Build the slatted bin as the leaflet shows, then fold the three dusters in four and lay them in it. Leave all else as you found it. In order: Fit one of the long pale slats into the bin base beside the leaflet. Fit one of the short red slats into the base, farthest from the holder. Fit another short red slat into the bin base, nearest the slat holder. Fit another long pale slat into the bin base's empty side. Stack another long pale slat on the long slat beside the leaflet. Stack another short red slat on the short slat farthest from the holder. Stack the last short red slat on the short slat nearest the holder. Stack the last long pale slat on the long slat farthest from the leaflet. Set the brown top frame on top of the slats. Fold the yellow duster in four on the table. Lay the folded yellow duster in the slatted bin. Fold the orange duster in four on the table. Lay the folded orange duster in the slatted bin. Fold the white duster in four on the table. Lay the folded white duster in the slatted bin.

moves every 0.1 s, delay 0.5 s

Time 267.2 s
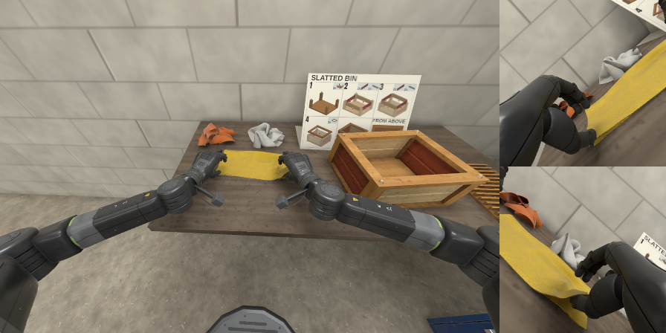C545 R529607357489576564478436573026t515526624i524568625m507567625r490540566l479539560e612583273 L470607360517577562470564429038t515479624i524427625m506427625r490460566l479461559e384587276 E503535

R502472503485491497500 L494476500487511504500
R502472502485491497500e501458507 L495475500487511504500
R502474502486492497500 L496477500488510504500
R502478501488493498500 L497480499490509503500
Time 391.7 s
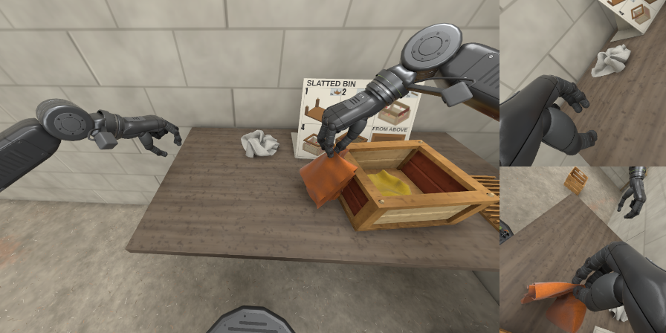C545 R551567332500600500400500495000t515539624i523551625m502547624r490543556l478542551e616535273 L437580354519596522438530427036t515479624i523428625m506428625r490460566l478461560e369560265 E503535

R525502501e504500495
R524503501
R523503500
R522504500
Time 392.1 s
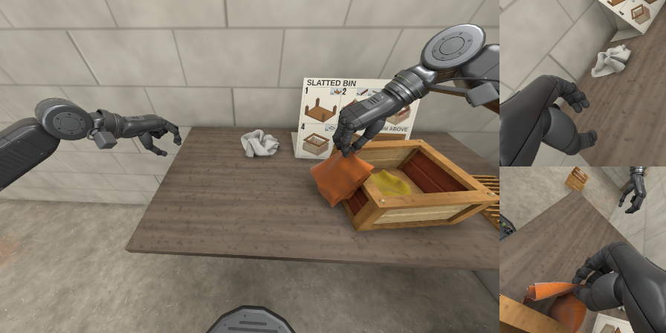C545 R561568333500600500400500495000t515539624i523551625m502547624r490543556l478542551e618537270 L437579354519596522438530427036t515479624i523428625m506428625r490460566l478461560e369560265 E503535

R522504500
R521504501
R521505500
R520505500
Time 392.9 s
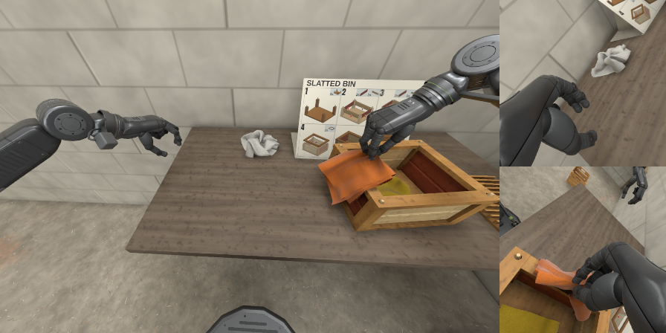C545 R579571334500600500400500495000t515539624i523551625m502547624r490543556l478542551e622540266 L437580354519596522438529427036t515479624i523428625m506428625r490460566l478461560e369560265 E503535

R502499499
hold
hold
R500499499
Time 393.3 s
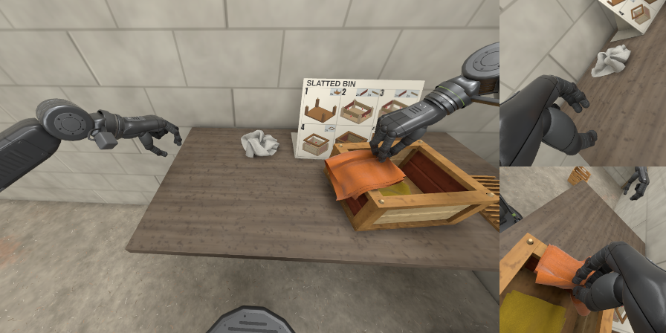C545 R586574334500600500400500495000t515539624i523551625m502547624r490543556l478542551e622542265 L437580354519596522438530427036t515479624i523428625m506428625r490460566l478461560e368560265 E503535

hold
hold
hold
hold
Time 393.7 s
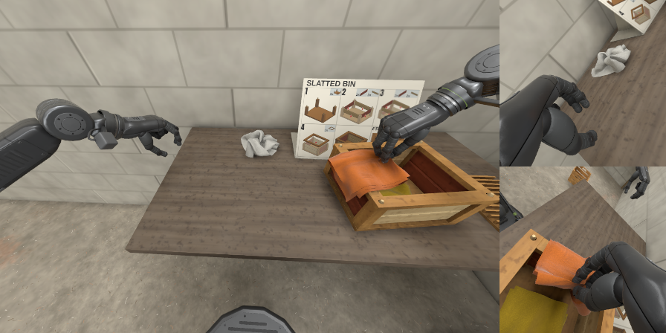C545 R587574334500600500400500495000t515539624i523551625m502547624r490543556l478542551e622542265 L437580354519596522438530427036t515479624i523428625m506428625r490460566l478461560e369560265 E503535

hold
hold
hold
hold
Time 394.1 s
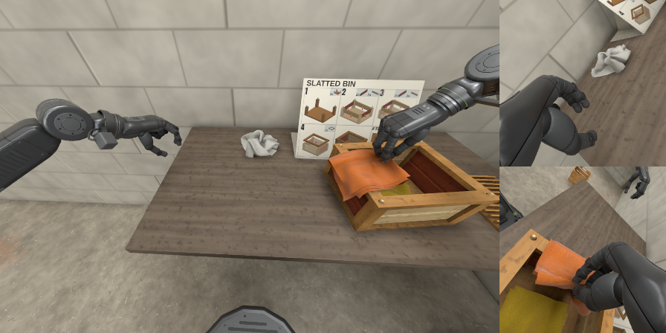C545 R587574334500600500400500495000t515539624i523551625m502547624r490543556l478542551e622542265 L437580354519596522438530427036t515479624i523428625m506428625r490460566l478461560e368560265 E503535

hold
R502502499500499499500
R505505500500499498500e499497501
R508510500500500496500
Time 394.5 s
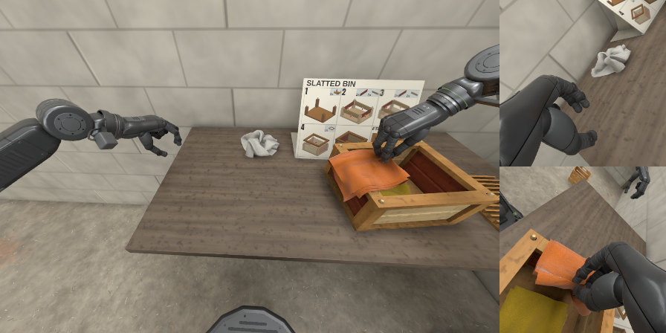C545 R587574334500600500400500495000t515539624i523551625m502547624r490543556l478542551e622542265 L437580354519596522438530427036t515479624i523428625m506428625r490460566l478461560e368560265 E503535

R510513501501500495500
R512516500500500495500
R512516501500500495500
R513515501500500495500
R512515501501499496500
R513515500
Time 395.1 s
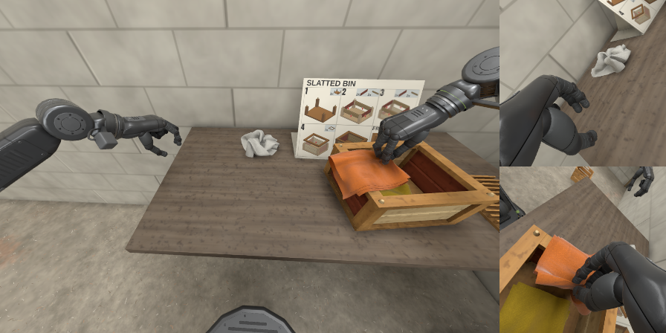C545 R590577334504600500400504494000t515539624i523551625m502547624r490543556l478542551e623541265 L437580354519596522438529427036t515479624i523428625m506428625r490460566l478461560e369560265 E503535

R514514500500500498500
R515513500
R514513500
R514512500
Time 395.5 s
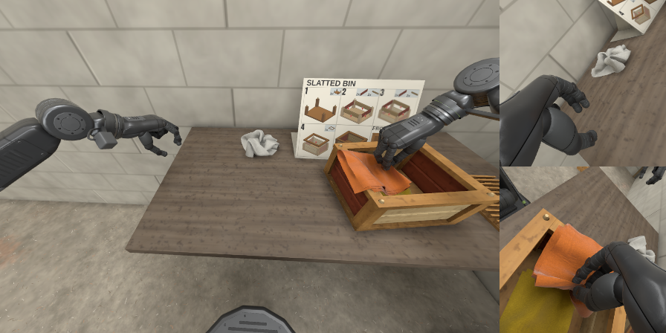C545 R595583335510599500401510494000t515539624i523551625m502547624r490543556l478542551e623543265 L437579354519596522438530427036t515479624i523428625m506428625r490460566l478461560e368560265 E503535

R515512500
R516512500
R516511500
R516510500e499501502
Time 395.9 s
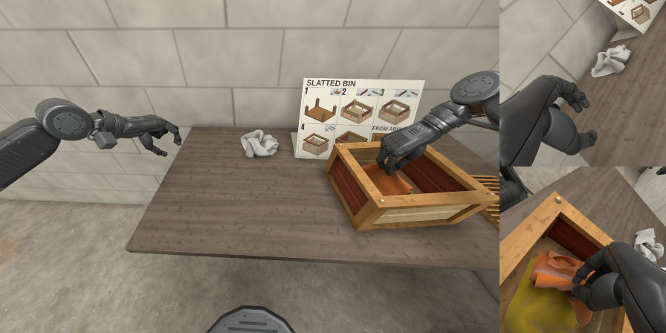C545 R601589336513599500401513494000t515539624i523551625m502547624r490543556l478542551e623545265 L437579354519596522438530427036t515479624i523428625m506428625r490460566l478461560e368560265 E503535

R517510500
R517509501
R515510500
R511510500
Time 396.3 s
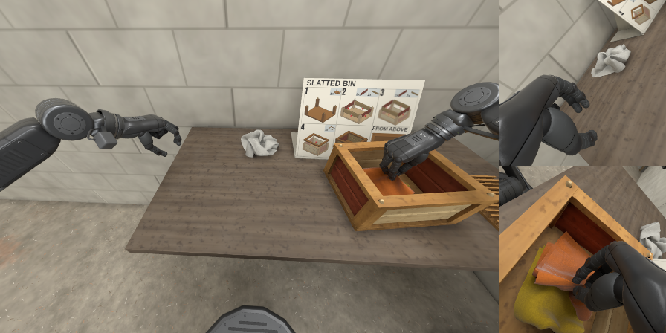C545 R607595336512599500401512494000t515539624i523551625m502547624r490543556l478542551e623548265 L437579354519596522438530427036t515479624i523428625m506428625r490460566l478461560e368560265 E503535

R507509499
R503508499
R502505499
R501503500
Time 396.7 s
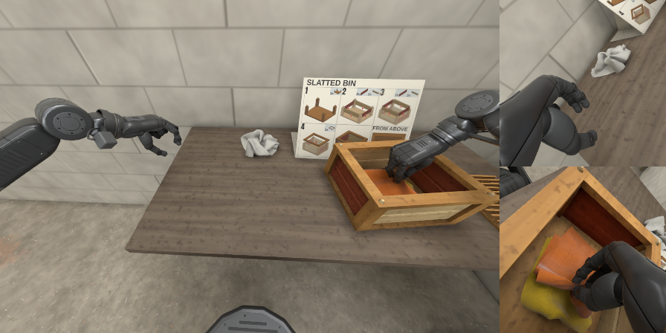C545 R613599336512599500401512494000t515539624i523551625m502547624r490543556l478542551e623548266 L437579354519596522438530427036t515479624i523428625m506428625r490460566l478461560e368560265 E503535

hold
hold
hold
hold
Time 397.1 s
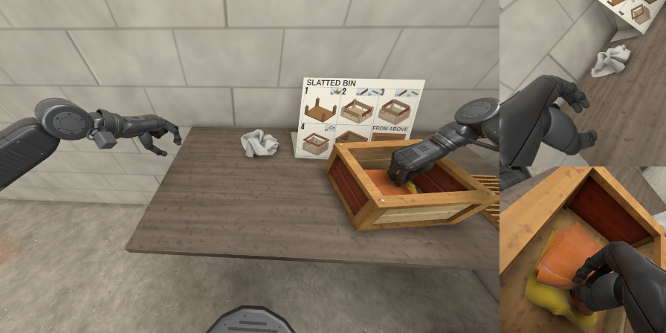C545 R616603336512599500401512494000t515539624i523551625m502547624r490543556l478542551e623550266 L437579354519596522438530427036t515479624i523428625m506428625r490460566l478461560e368560265 E503535

hold
R499498499
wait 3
R501499499t503520491i498492496m503492495r499499501
R503499499t502508496i500501499m503503499r500497503l501498502
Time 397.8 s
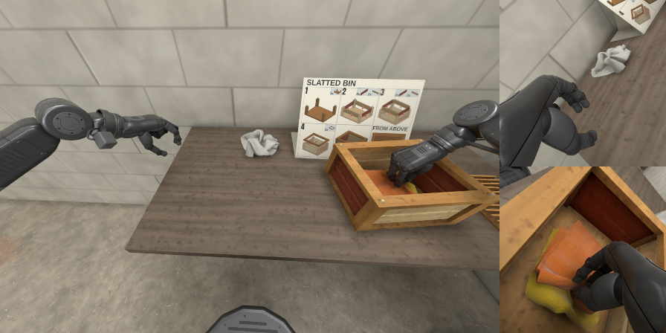C545 R616604337513599500401513494000t515539624i523551625m502547624r490543556l478542551e623550267 L437579354519596522438530427036t515479624i523428625m506428625r490460566l478461560e368560265 E503535

R504499499501500501500t500493500i501512500m503515501r500497508l501498506
R504499499t498487501i501514501m501518501r500499505l500499505
R503499499t498485502i500514501m501518502r500500503l500499503
R503499499t499491501i500506501m500508501r500500502l500500502
R503499499t500497500m500502500
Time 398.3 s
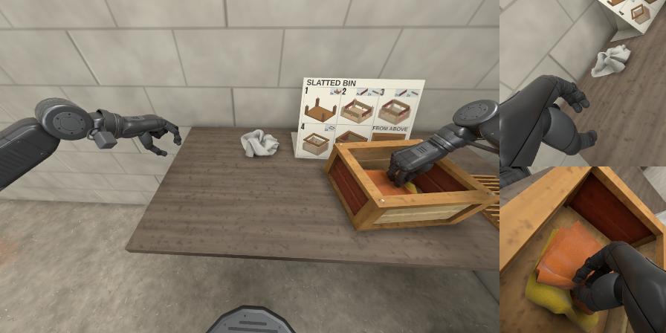C545 R616603337513599500401513494000t516539624i523552625m505548624r490543556l478541551e622550267 L437579354519596522438530427036t515479624i523428625m506428625r490460566l478461560e368560265 E503535

R504499499r500500502l501500502
R504496499m500499500r500500502
R505493499t500498500i500502499m500501500r500500502l500500502
R506488500l500500501
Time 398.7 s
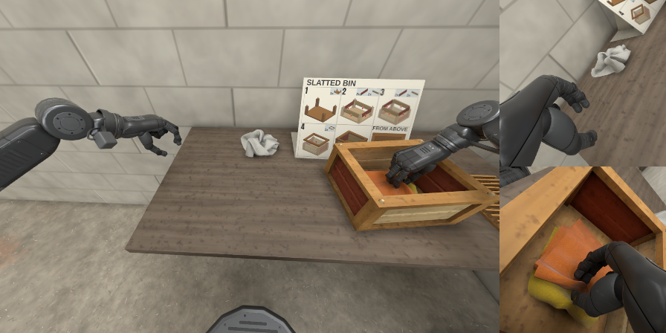C545 R618604337512599501401512494025t515527624i524567626m507568625r490541562l478539557e622550267 L437579354519596522438529427036t515479624i523428625m506428625r490460566l478461560e368560265 E503535

R507483500
R504475499500500501500
R501469499e496485503
R498465499e496484502
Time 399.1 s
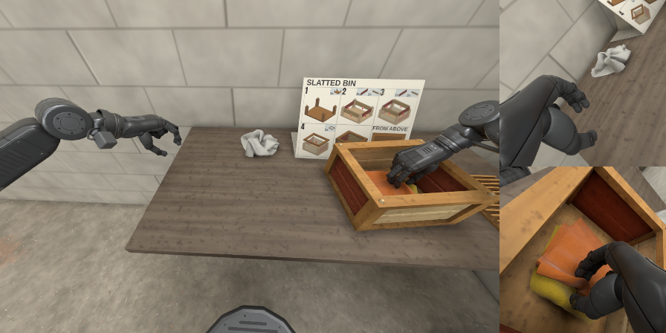C545 R620603336512599501401512494027t515526624i524567626m506568625r490540565l479539559e622550267 L437579354519596522438529427036t515479624i523428625m506428625r490460566l478461560e368560265 E503535

R496465498500501501500t500497500i500503500m500503500
R492468496500506502500
R488470495500511502500
R485475493500515501500
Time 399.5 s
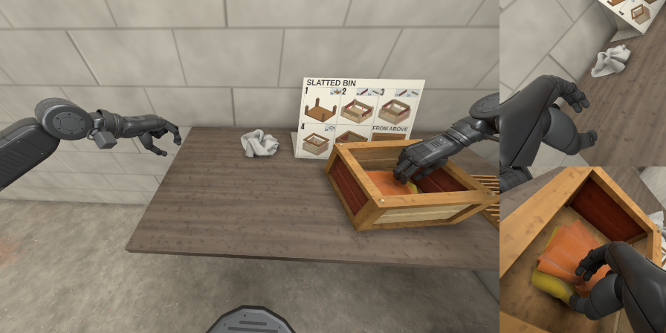C545 R622596337511599501401511494030t515524624i524569625m507569625r490540566l479539560e621547268 L437579354519596522438529427036t515479624i523428625m506428625r490460566l478461560e368560265 E503535

R483478492500517502500
R483480492500518502500
R483480492501518502500
R483480492501518502500
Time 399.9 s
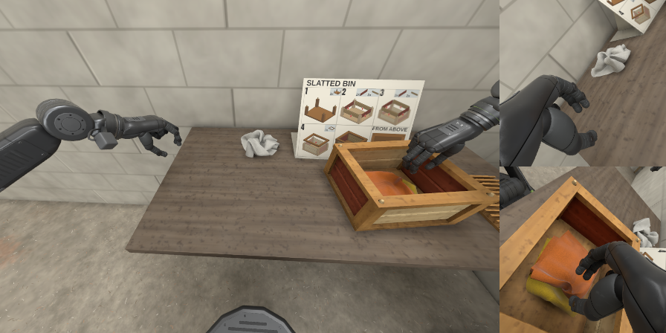C545 R620583336509600501400509499035t515522624i524572625m507572625r490540566l479539560e622543266 L437580354519596522438529427036t515479624i523428625m506428625r490460566l478461560e368560265 E503535

R483480492501517502500e508495481 Le500500500
R486483494500515502500
R489487495500511502500
R494493497500506501500
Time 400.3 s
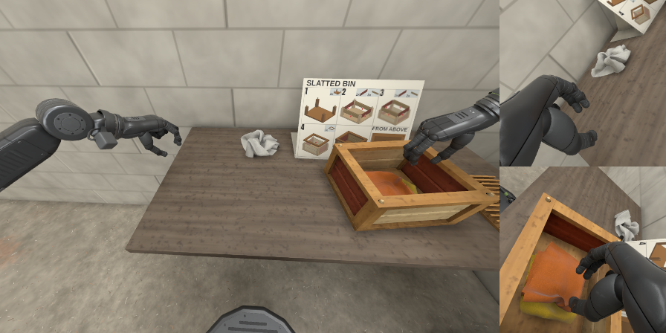C545 R613575334507600499403507522036t515521624i524572625m507572625r490540566l479539560e627542258 L437580354519596522438530427036t515479624i523428625m506428625r490460566l478461560e368560265 E503535

R498497498
hold
hold
hold
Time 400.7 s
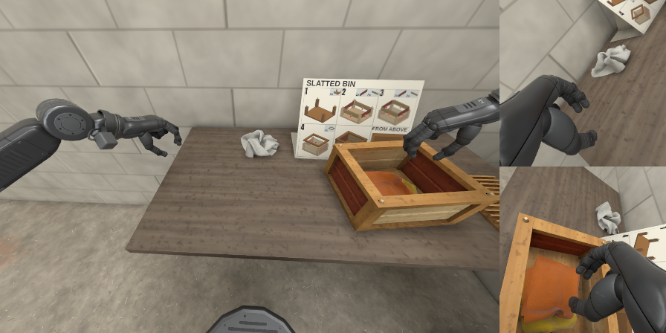C545 R607568331505600498410505543036t515521624i524572625m507572625r490540566l479539560e629541251 L437580355519596522438530427036t515479624i523428625m506428625r490460566l478461560e368560265 E503535

hold
Rt515505501i501512501m500505501r500500501
Rt540526493i502531498m500527503r499500517l500499506
Rt551546477i502554485m499551498r496526548l496508530
Rt536561461i502555474m498564483r492578546l488542544
Rt501561455i500534479m498547479r493597515l480577522
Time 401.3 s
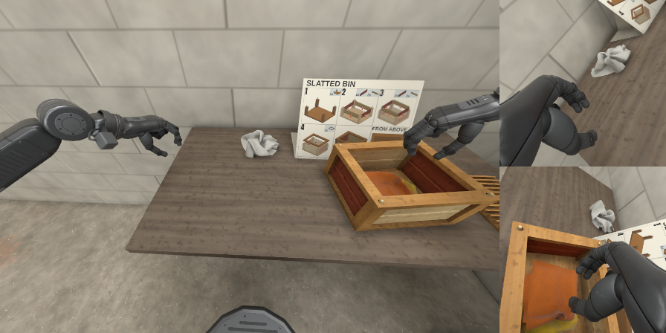C545 R606567331504600498411504545036t515521624i524572625m507572625r490540566l479539560e629541251 L437580355519596522438529427036t515479624i523428625m506428625r490460566l478461560e368560265 E503535

Rt486540470m499525484r496576483l482570497
Rt488515490i500505495m499510491r500525488l494537486
Rt496500503i501499501m500497502r501504497l500513490
Rt496491511i502492508m500450520r502472516l502497502
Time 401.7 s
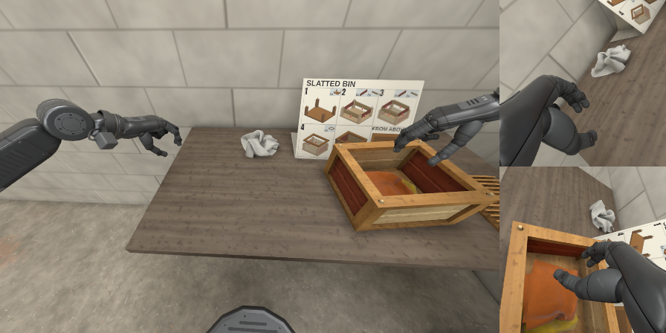C545 R606567331504600498411504545046t570564604i526626613m506624624r486567616l475548592e629541251 L437580355519596522438529427036t515479624i523428625m506428625r490460566l478461560e368560265 E503535

Rt489486515i502478517m500403499r505422507l508458514
Rt480481514i502475517m501405457r507404467l516423494
Rt478487508m502445442r505434441l516430461
Rt486492503i500489505r502479449l517466455
